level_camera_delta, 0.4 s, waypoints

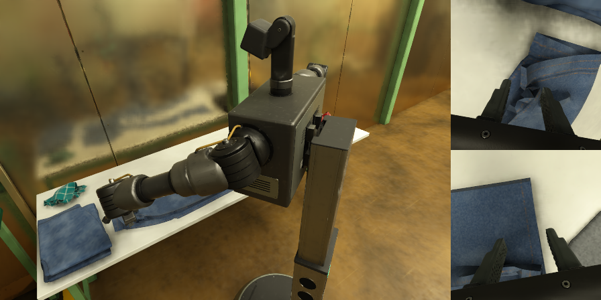R 288 907 1369, -28 91 32, 84 8 53, 56. L -509 891 855, -23 91 36, -48 -42 77, 42. Base. Camera 964, -4 54 84, 100 7 0

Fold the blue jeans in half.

R496540508500500500500 L490544514 B500500500
